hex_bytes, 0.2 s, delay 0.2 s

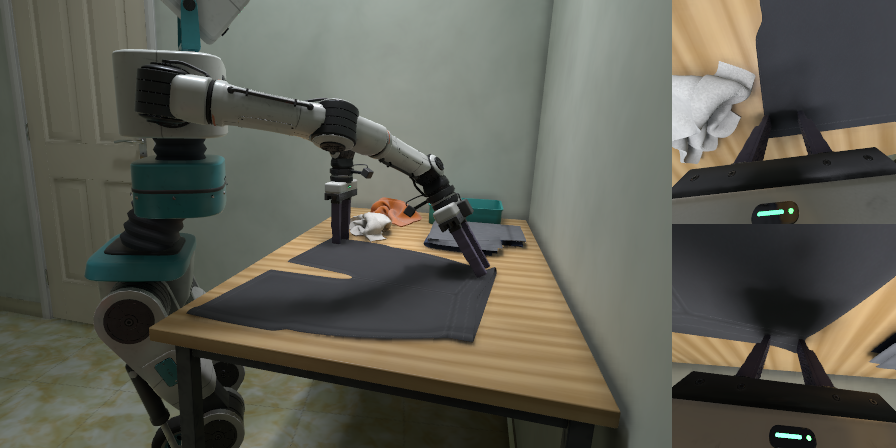R 344 321 989, 49 84 -23, 42 0 91, 50. L 20 326 1269, 0 100 0, -42 0 -91, 50. Base. Camera 1120, 0 22 98, 100 -2 0

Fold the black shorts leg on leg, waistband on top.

8007E78058007F5806B0280981A80F800809804B08800800800
